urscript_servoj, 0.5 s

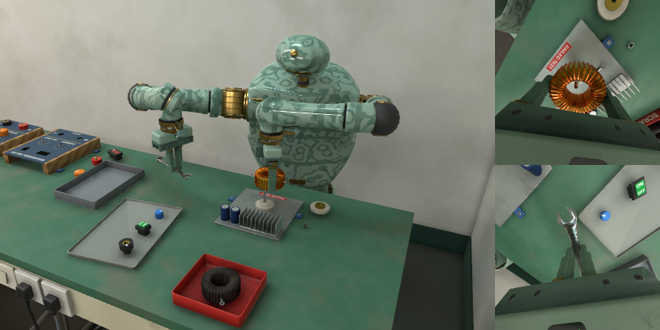R joints 136 73 -92 117 -123 129 -52, 499 -354 131, 0 0 -100, 77 -63 0, 13. L joints 131 1 -90 96 -108 107 -14, 472 -74 103, -1 -1 -100, 97 26 -1, 90. Torso joints 74. Base. Camera 1545 43 694, -88 -15 -45, -17 99 0
servoj([2.3688, 1.2714, -1.6078, 2.0384, -2.1490, 2.2596, -0.9073]) # right
rq_move(224) # right
servoj([2.2780, 0.0180, -1.5691, 1.6835, -1.8864, 1.8649, -0.2391]) # left
rq_move(47) # left
set_torso([0.074])
set_base([0.000, 0.000, 0.0000])

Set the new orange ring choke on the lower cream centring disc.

servoj([2.3689, 1.2725, -1.6072, 2.0391, -2.1481, 2.2596, -0.9074]) # right
rq_move(255) # right
servoj([2.1786, -0.0201, -1.6411, 1.6673, -1.9499, 1.7765, -0.1866]) # left
rq_move(70) # left
set_base([0.000, 0.000, 0.0001])
